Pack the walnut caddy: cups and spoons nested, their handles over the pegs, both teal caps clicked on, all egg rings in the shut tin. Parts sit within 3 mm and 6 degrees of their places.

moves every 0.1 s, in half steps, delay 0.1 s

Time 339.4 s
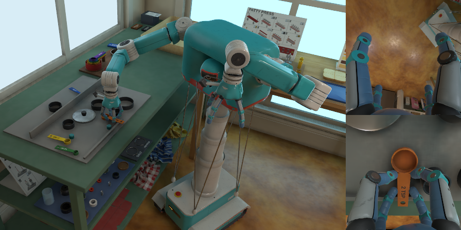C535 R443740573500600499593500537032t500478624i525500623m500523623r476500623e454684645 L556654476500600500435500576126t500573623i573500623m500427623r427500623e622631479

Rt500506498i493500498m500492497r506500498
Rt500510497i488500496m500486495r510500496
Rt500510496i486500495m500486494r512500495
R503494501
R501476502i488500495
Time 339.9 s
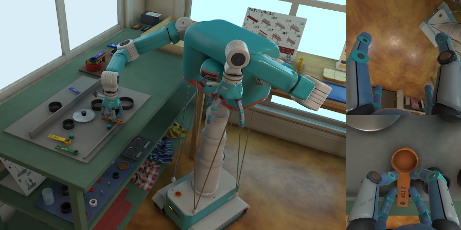C535 R443740573500600499593500537028t500480623i523500623m500522623r478500623e454684645 L556654476500600500435500576126t500573623i573500623m500427623r427500623e622631479

R500454506m500488495
R498434528
R494428548500504500500
R494448548500526500500
R495476537502548499500
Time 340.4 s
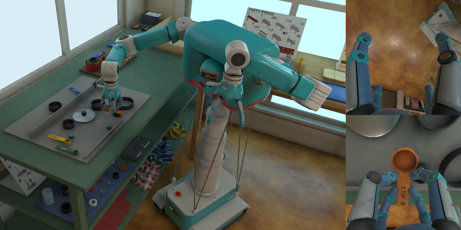C535 R442728578500600499593500536028t500480623i523500623m500521623r478500622e452679651 L556654476500600500435500576126t500573623i573500623m500427623r427500623e622631479

R495490531502560499500
R496494533500562500500
R495496544500562500500
R492496555500564500500
R492498559502562499500
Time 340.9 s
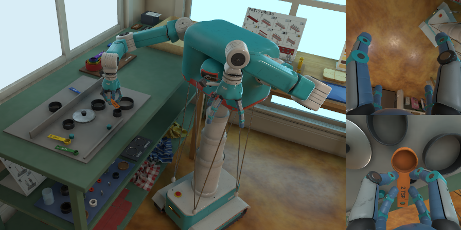C535 R441725589500600499599500483028t500480623i523500623m500521623r478500622e451679661 L556654476500600500435500576126t500573623i573500623m500427623r427500623e622631479

R492498561502562499500
R492498561500564500500
R491498562500564500500
R491498564499562498500
R492496561499562498500
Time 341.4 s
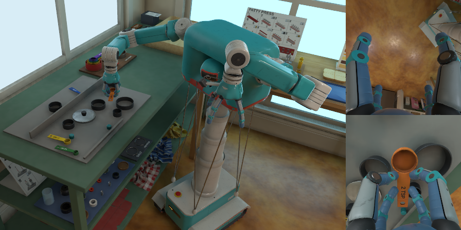C535 R438725605499600500572500430028t500480623i523500623m500521623r478500622e453680676 L556654476500600500435500576126t500573623i573500623m500427623r427500623e622631479

R492496561502562499500
R492498559502562499500
R492498559500562500500
R491498562500564500500
R491498564500564500500
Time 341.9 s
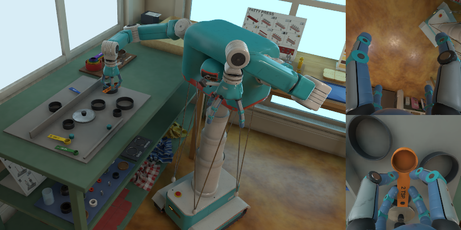C535 R436725622500600500521500402028t500480623i523500623m500521623r478500622e457678691 L556654476500600500435500576126t500573623i573500623m500427623r427500623e622631479

R492496561500562500500
R492496559500562500500
R492498559502562499500
R492498561502562499500
R492498561500562500500
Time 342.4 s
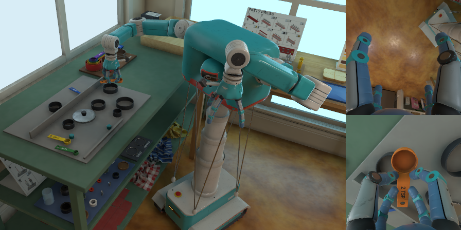C535 R433725639500600500461500408028t500480623i523500623m500521623r478500622e463673705 L556654476500600500435500576126t500573623i573500623m500427623r427500623e622631479

R492498561500562500500
R492498559500562500500
R490498560500562500500
R492498561500562500500
R492498561500562500500
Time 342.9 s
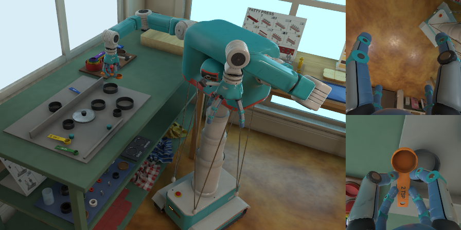C535 R430725655500600500416500446028t500480623i523500623m500521623r478500622e470665716 L556654476500600500435500576126t500573623i573500623m500427623r427500623e622631479

R492498561500562500500
R490498560500562500500
R490496560500564500500
R492496561500564500500
R492498561500562500500
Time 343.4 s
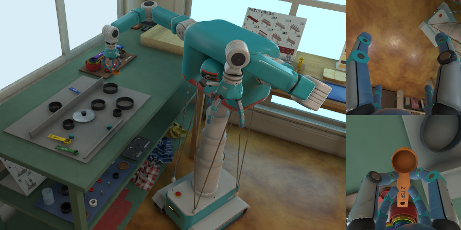C535 R427725672500600500400500503028t500480623i523500623m500521623r478500622e477655723 L556654476500600500435500576126t500573623i573500623m500427623r427500623e622631479

R492498559502562499500
R492498559502562499500e519494515
R492498555500562500500e519500515
R493498549500562500500e519506515
R495498542500562500500e514506510
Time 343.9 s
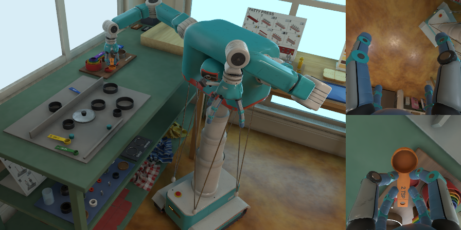C535 R425725688500600500419500559028t500480623i523500623m500521623r478500622e483653728 L556654476500600500436500576126t500573623i573500623m500427623r427500623e622631479

R494498533500560500500
R495500537500554500500i488499495m500489496r511499495
R494502546500544500500
R494508546500526500500
R496512539
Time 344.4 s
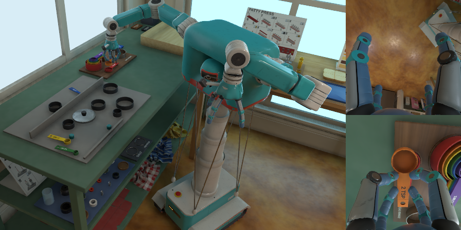C535 R423725699500600500459500591028t500480623i523500623m500522623r478500622e486655731 L556654476500600500435500576126t500573623i573500623m500427623r427500623e622631479

R499508521
R500502506
Ri488499494r510499496
hold
hold
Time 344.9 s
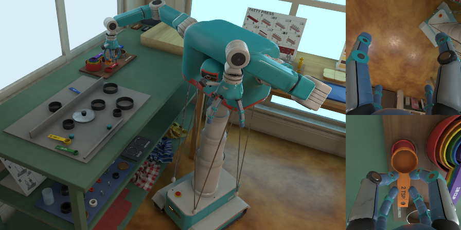C535 R422727705500600500463500593028t500480623i523500623m500522623r478500622e487656731 L556654476500600500435500576126t500573623i573500623m500427623r427500623e622631479

Ri488499495m500488495r510499496
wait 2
R502498499
hold
R500498500
Ri488499495r510499496
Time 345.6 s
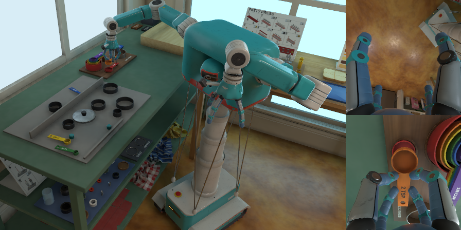C535 R422727704500600500463500593028t500480623i523500622m500522623r478500622e487656731 L556654476500600500435500576126t500573623i573500623m500427623r427500623e622631479

R500502500501500497500i488499495r510499496
R499508498503498495500i488499495r510499496
R499512496503496495500i489499496r510499496
R499514498503496495500i489499496r510499496
R500514500i489499496r510499496
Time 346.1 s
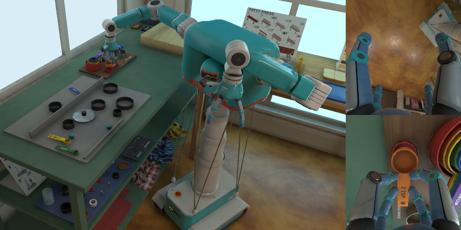C535 R422730704503600502461500592028t500480623i523500622m500522623r478500622e485656730 L556654476500600500435500576126t500573623i573500623m500427623r427500623e622631479

R501514502i488499495r510499496
R503510501i488499495r510499496
R500504500i488499495r510499496
R500500500i488499495r510499496
Ri488499495r510499496
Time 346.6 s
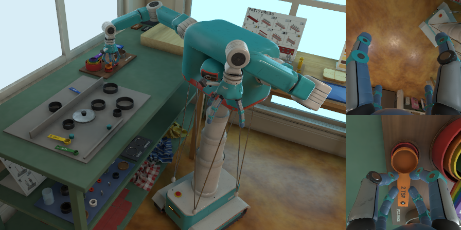C535 R422733704504600502461500592028t500480623i523500622m500522623r478500622e484658729 L556654476500600500435500576126t500573623i573500623m500427623r427500623e622631479

Ri488499495r510499496
R503500501i488499495r510499496
R503508501499500503500i488499495r510499496
R500514500i488499495r510499496
R500514500i488499495r510499496
R500510500i488499495r510499496
Ri488499495r510499496
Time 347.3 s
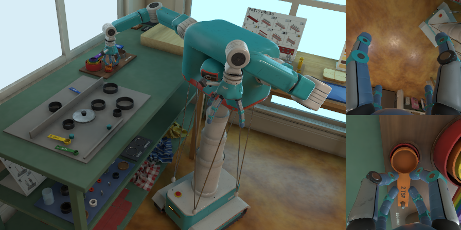C535 R422736704503600501461500592028t500480623i523500622m500522623r478500622e484660729 L556654476500600500435500576126t500573623i573500623m500427623r427500623e622631479

Ri488499495r510499496
Ri488499495r510499496
Ri488499495r510499496
Rt500504498i494499498m500494498r505499498
Rt500501500i499500500m500499500r501500500
Rt500499500i502500500m500502500r499500500
Rt500497500i503500500m500503500r498500500
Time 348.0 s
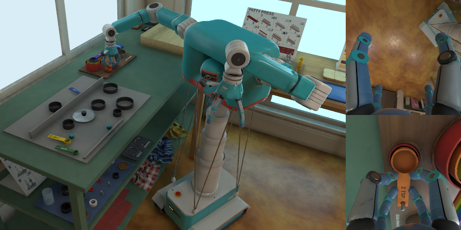C535 R422737704503600501461500592030t500479623i524500622m500522623r478500622e484660729 L556654476500600500435500576126t500573623i573500623m500427623r427500623e622631479

Rt500496500i503500500m500503500r496500500
Rt500492500i507500500m500506500r493500500
Rt500493500i507500500m500506500r492500500
Ri504500501r496500501
Ri500500501m500502500
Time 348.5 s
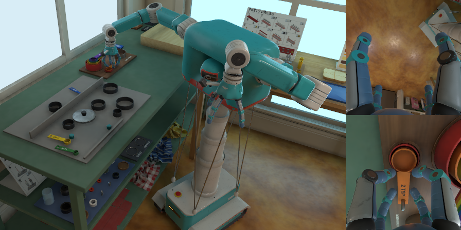C535 R422737704503600501461500592043t500471623i530500623m500528623r471500623e484660729 L556654476500600500435500576126t500573623i573500623m500427623r427500623e622631479

Ri499500500
Ri499500500
Ri499500500
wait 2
R502478499t500506500i495500500m500495500r506500500e498482501
R500458494500498500500e499468498
R498452469500494500500i495500500m500495500r506500500
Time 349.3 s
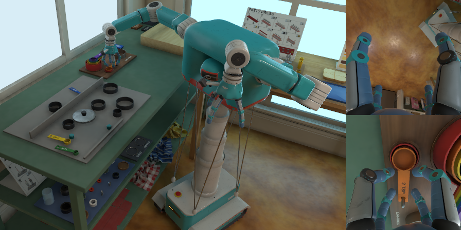C535 R422734704503600502460500592043t500472623i528500623m500528623r472500624e484659729 L556654476500600500436500576126t500573623i573500623m500427623r427500623e622631479

R496458442500488500500t500506500i495500500m500495500r506500500
R494472428500478500500t500505500i495500500m500495500r506500500
R495488426500470500500t500506500i495500500m500495500r506500500
R493494414500466500500t500506500i495500500m500494500r506500500
R491496402498464501500t500506500i495500500m500494500r506500500
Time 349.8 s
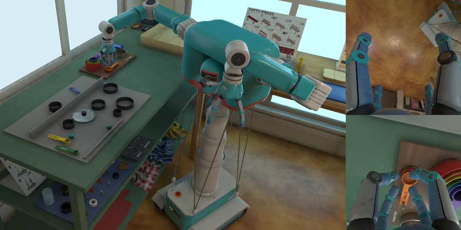C535 R421727686503600502444499583027t500481623i522500623m500521623r480500624e479654725 L556654476500600500435500576126t500573623i573500623m500427623r427500623e622631479

R489496394498464501500t500506500i494500500m500494500r506500500
R489498394498464501500t500506500i494500500m500494500r507500500
R488496392498466501500t500506500i494500500m500494500r507500500
R491496394498466501500t500506499i494500499m500494499r507500499
R490496392498464501500t500506500i494500500m500494500r507500499
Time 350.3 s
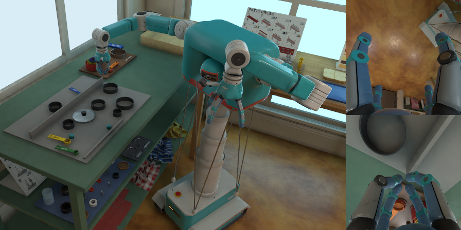C535 R418726657502600502419500559010t500490624i514500624m500513624r489500624e467668712 L556654476500600500435500576126t500573623i573500623m500427623r427500623e622631479

R491498394498466501500t500505500i494500500m500494500r507500499
R491498394498466501500t500505500i495500500m500495500
R491496394499464503500i494500499m500494499
R491496394499466503500t500503499i496500499m500496499
R492498396498466501500t500507496i492500496m500492496r510500495
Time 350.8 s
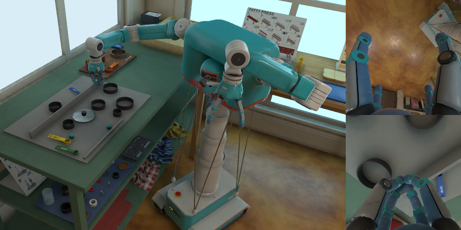C535 R415726627501600502404500529001t500494625i509500624m500508624r492500625e456678689 L556654476500600500435500576126t500573623i573500623m500427623r427500623e622631479

R490498398498466501500
R491498402498468501500
R494496422498474501500t500506497
R495496447498482501500r509500495
R498496475
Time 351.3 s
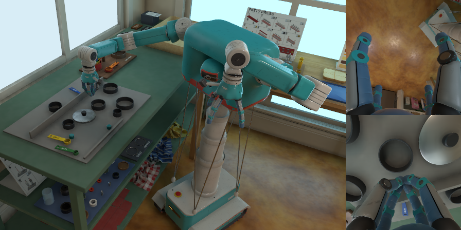C535 R413726602500600501400500501000t500494624i508500624m500507624r493500625e451679664 L556654476500600500435500576126t500573623i573500623m500427623r427500623e622631479

R500498494500498500500
Rt500505497r508500496
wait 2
Ri494500497
Rt500505497
R501496504
Rr507500496
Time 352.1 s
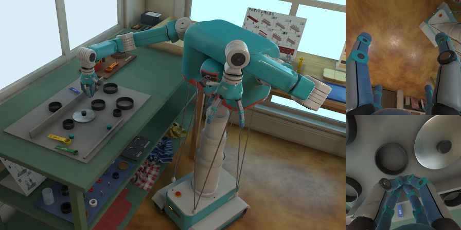C535 R412727600501600501400501499000t500494624i508500624m500507624r493500625e451679661 L556654476500600500435500576126t500573623i573500623m500427623r427500623e622631479

hold
hold
B503500504
Rt500504497m500494496 B512500516
Rr507500496 B523501535
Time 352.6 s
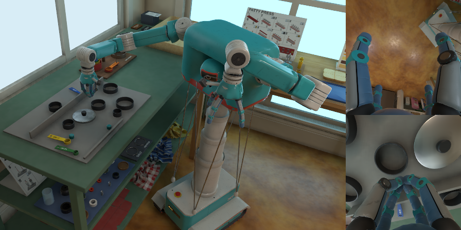C535 R412726599501600501400501498000t500494624i508500624m500507624r493500624e450679660 L556654476500600500435500576126t500573623i573500623m500427623r427500623e622631479

R499500492 L498502494 B533502551
Rm500494497 L503500495 B540503561
B544505563
R500498500i495500497r506500497 B543506556
B538508539
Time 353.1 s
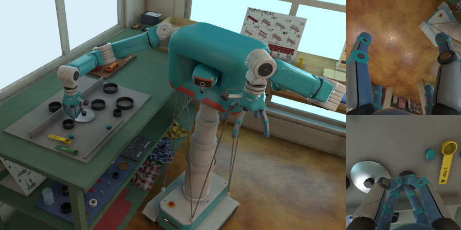C535 R404726547501600501403501475000t500494623i508500624m500507623r493500624e429679621 L573654461500600500419500559126t500573623i573500623m500427623r427500623e635631479

L501498502 B530510520
R500496506 B518511502
R501494510 L500494506
Rt500504497
hold
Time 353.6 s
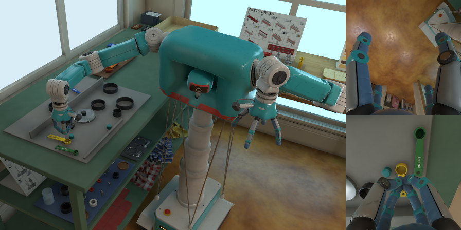C535 R401726527500600502405501468000t500494623i508500623m500507623r493500624e419679595 L576654453500600501415500553126t500573623i573500623m500427623r427500623e639631477

hold
R501498497r505500497
Rt500504498
hold
Rt500503498
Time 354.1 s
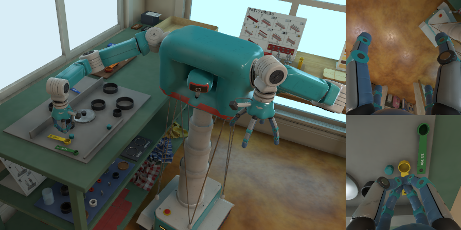C535 R401726528500600501405501469000t500493623i508500623m500507623r492500624e419679597 L575654453500600500415500553126t500573623i573500623m500427623r427500623e638631476

hold
hold
R504516499 B500500500
R506536498m500495497
R505542496498500501500
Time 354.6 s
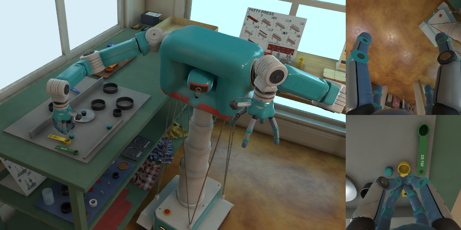C535 R402729527500600501405501468000t500493622i508500623m500507623r492500624e419680597 L575654453500600500415500553126t500573623i573500623m500427623r427500623e638631476

R502532499
R503526501
R501522502501500502500
R500518500
R501514502
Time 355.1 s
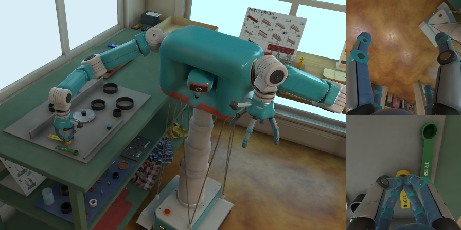C535 R402738527499600501405500469000t500493622i508500623m500507623r492500624e421684597 L575654453500600500415500553126t500573623i573500623m500427623r427500623e638631476

hold
R501502502
R501502502
hold
R503502501r504500498
